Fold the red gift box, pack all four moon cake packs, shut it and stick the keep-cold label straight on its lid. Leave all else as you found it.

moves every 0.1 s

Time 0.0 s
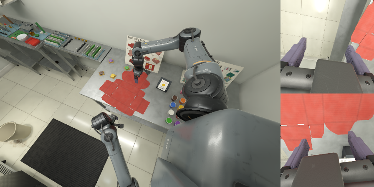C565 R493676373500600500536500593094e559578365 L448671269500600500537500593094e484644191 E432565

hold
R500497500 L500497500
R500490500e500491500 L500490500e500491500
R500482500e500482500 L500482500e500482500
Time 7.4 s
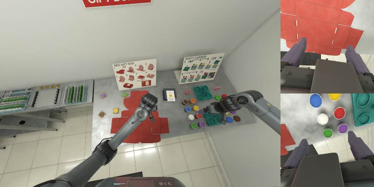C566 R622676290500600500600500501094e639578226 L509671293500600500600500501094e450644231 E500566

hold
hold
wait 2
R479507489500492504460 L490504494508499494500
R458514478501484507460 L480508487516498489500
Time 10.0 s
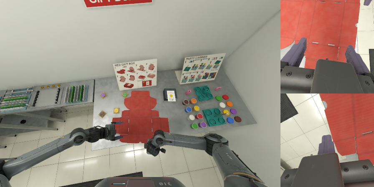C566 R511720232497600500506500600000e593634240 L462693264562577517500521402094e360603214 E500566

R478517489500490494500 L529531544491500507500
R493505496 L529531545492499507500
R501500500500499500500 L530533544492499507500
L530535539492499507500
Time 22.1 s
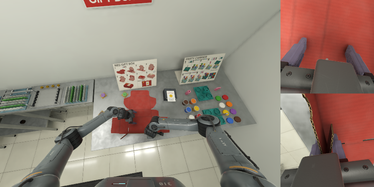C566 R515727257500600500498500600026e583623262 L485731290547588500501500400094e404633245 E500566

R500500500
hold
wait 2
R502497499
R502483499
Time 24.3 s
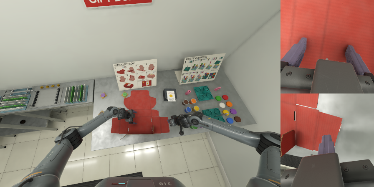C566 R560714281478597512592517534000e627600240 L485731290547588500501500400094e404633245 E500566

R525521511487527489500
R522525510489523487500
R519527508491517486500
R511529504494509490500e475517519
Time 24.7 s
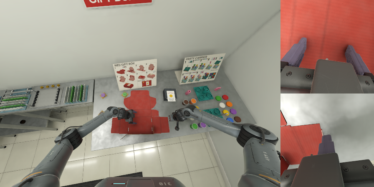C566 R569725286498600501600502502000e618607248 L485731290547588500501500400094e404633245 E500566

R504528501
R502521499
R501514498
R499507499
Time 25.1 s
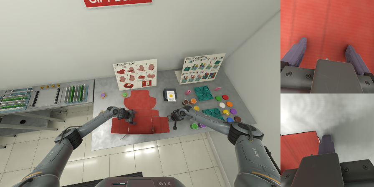C566 R569733286500600500600500501000e612612251 L485731290547588500501500400094e404633245 E500566

R495502499
R491502499
R488502499
R491502498
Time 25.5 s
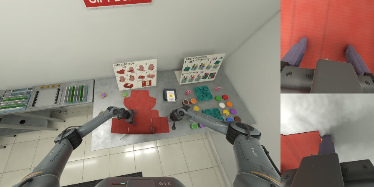C566 R567733286500600500600500501000e611613251 L484731290547588500501500400094e404633245 E500566

R493501498
R495498498
R495494498
R494490498
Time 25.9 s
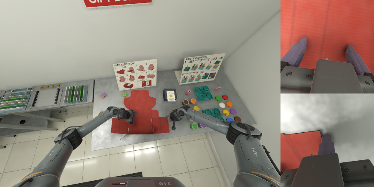C566 R567731286501600500600499501000e611613251 L485731290547588500501500400094e404633245 E500566

R493489498
R491487498
R489484498
R485482498
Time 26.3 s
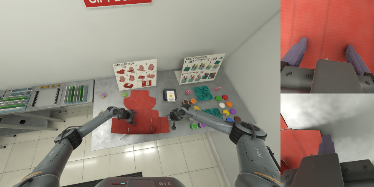C566 R565725286501600500600499501000e613610251 L484731290547588500501500400094e404633245 E500566

R481481498
R474482498
R469484498e491499510
R464490498e487502512
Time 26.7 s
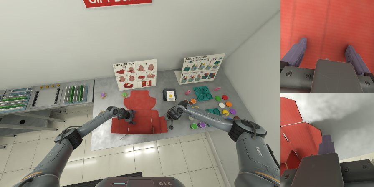C566 R556717286501600500600499501000e612609254 L484731290547588500501500400094e404633245 E500566

R464496498
R469501497
R479500501502500501500
R494497515509500501500
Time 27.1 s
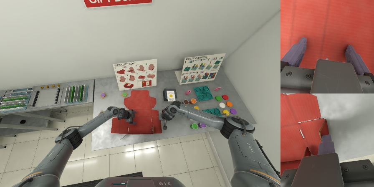C566 R545716287500600503600500502000e606612258 L485731290548588500501500400094e404633245 E500566

R509492531516500500500
R512497537513500500500
R505508536504500500500
R499524525492500500500e471508520
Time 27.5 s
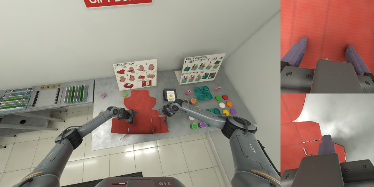C566 R548716300500599516600500501000e607611258 L485731290547588500501500400094e404633245 E500566

R497534510483500500500e458512524
R498523502488500500500
R500507499496500500500
hold
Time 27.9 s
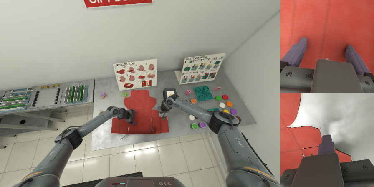C566 R547726303500600500600500502000e595614264 L485731290548588500501500400094e404633245 E500566

hold
R502511498
R503521497
R502520497
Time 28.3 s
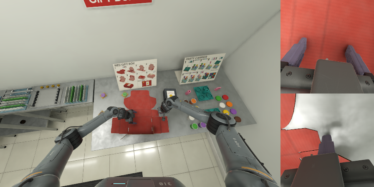C566 R547731303500600500600500502000e593616263 L485731290547588500501500400094e404633245 E500566

R501513500
R499507499
R495503498
R491502498
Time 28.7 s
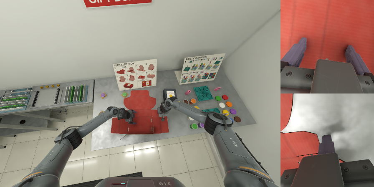C566 R547733303500600500600500502000e591618263 L484731290547588500501500400094e404633245 E500566

R488502498
R491502498
R498501499
R498498499
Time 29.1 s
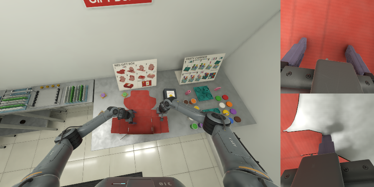C566 R544733303500600500600500502000e589618264 L485731290547588500501500400094e404633245 E500566

R498495499
R497491499
R496489499
R494486499
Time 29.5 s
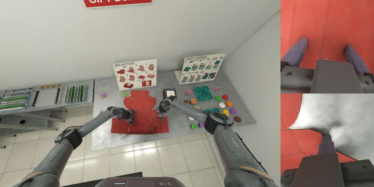C566 R544729303501600500600499501000e591617264 L485731290547588500501500400094e404633245 E500566

R492484499
R488483499
R484481499e498493507
R478482498
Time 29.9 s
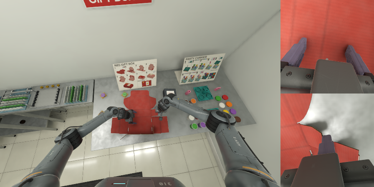C566 R540721303501600500600499501000e592615266 L484731290547588500501500400094e404633245 E500566

R473485498
R469490498
R469495498
R472499499
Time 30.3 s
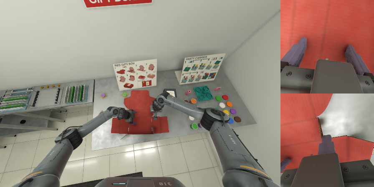C566 R527717303500600500600500502000e586615268 L485731290547588500501500400094e404633245 E500566

R473503499
R475510499
R479516499
R485521499
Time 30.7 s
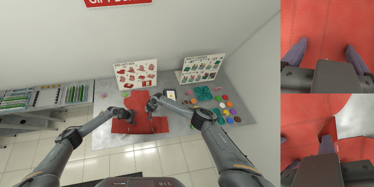C566 R517722303500600500600500502000e576618270 L485731290548588500501500400094e404633245 E500566

R489523499
R493521498e482505500
R496517498
R499510500500500500500
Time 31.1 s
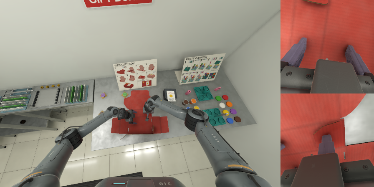C566 R513730303500600500600500502000e568621269 L485731290548588500501500400094e404633245 E500566

hold
hold
R502498499
R503484499
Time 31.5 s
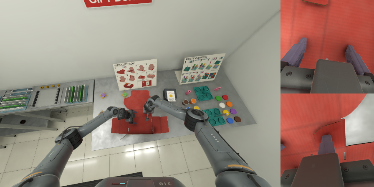C566 R514730302500600500600500502000e567621269 L485731290548588500501500400094e404633245 E500566

R503468498501500500500 L499511496
R499462491506500500500 L497505496
R494466481510500500540 L493497495500501501460
R490480469512500500540e522502491 L482489495500501501460
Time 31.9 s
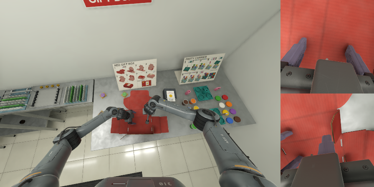C566 R512714297499599511600500502000e578618269 L482730289547588500500500400094e402633245 E500566

R490495462514501500540e515507487 L474482499500499500460
R491508459514501500540e511512484 L470481501498491502500
R493513461512500500540e506511486 L469483498495481505500
R497510476508500500540e503506492 L468484498493474506460
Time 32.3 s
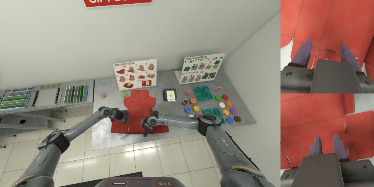C566 R509717282500596528600500501029e583622263 L471723289543590504515497401069e391629240 E500566

R499503493503500500540 L467486499493472507460
R500500501500500500540 L465491500493471507460
R500500500500500500536 L464496498493470507460
L464502495492470507460
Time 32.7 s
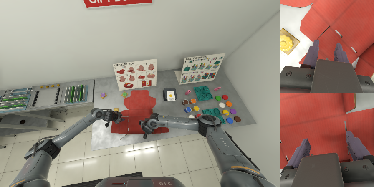C566 R509717280500595531600500501087e583623262 L455718288530595510557491418039e383626232 E500566

R498504499 L465506495492471507461
R490516496 L465508496493471508500
R483529492 L464508496493471508500
R487530493 L464508494492470507500
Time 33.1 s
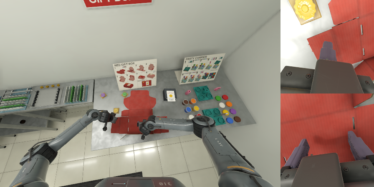C566 R504726278500595531600500501094e578626262 L437721286513599508590492458000e381626228 E500566

R496525498e487503501 L465508495492470507500
R501520500 L468509495493471508500
R501515500 L469508496493473507500
R500510499 L480504497496483504500
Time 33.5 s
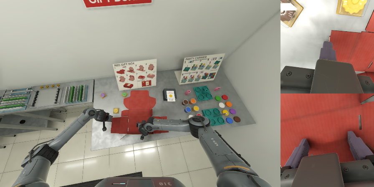C566 R504732278500595531600500501093e574627261 L425725284502600501600498496000e381627227 E500566

L492501499499494502500
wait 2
L499500499
hold
L498507499
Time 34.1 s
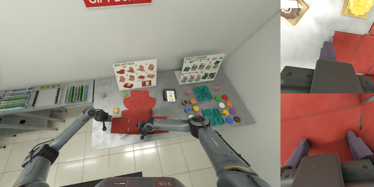C566 R504732278500595531600500501093e574627261 L423725284500600501600500501000e382627227 E500566

L496518499
L496523499
L498518500
L500510500
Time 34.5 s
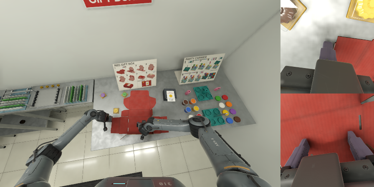C566 R504732278500595531600500501093e574627261 L422732284500600500600500501000e384629227 E500566

L503503500
L507501499500500500500e502501504
L511501499
R500510499 L510501499
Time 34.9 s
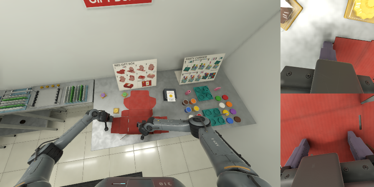C566 R504732278500595531600500501093e574627261 L424733284499600500600501501000e385630228 E500566

L506501499
L506499499
L506496499
L507492499
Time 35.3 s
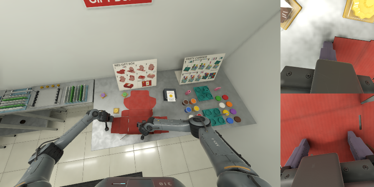C566 R504732278500595531600500501093e574627261 L424733284499600500600501501000e385630228 E500566

L507489499
L509487499
L511485499
L514483499
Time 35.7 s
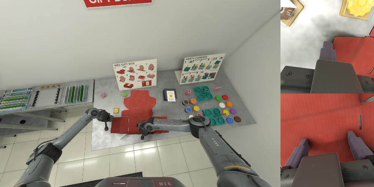C566 R504732278500595531600500501093e575627261 L425727284498600500600502501000e384629228 E500566

L518482499
L523482499
L529483499
L534487499
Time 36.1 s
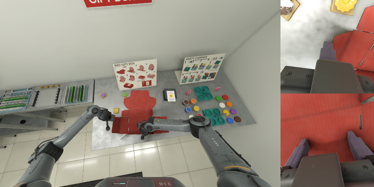C566 R504732278500595531600500501093e575627261 L432718284498600500600502501000e386629230 E500566

L537493499
L532497499
L525499500
L513499508505500500500
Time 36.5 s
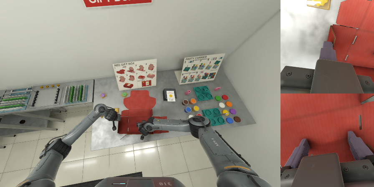C566 R504732278500595531600500501093e574627261 L446716284500600500600500501000e393633233 E500566

L497494522514500500500
L488495530516500500500
L491503529
L499516522498500499500
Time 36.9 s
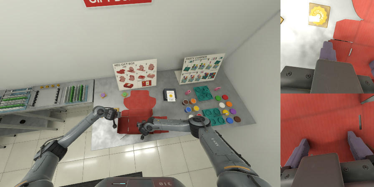C566 R504732278500595531600500501093e574627261 L443716295499599516600500501000e389631232 E500566

L504530511487500499500
L504534501485500500500
L503529499492500500500
L499523498
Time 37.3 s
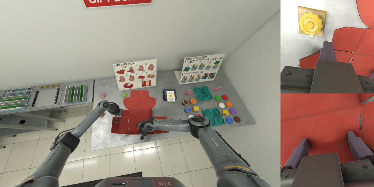C566 R504732278500595531600500501093e574627261 L445727298500600501600500501000e401634241 E500566

L498516498
L499509500
L500504499
L503502500500500500500
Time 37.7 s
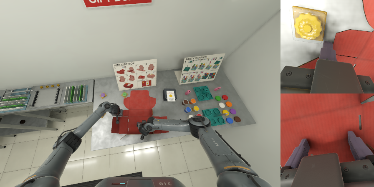C566 R504732278500595531600500501093e574627261 L445733298500600500600500501000e402635241 E500566

L507501499
L509501499
hold
L506499499
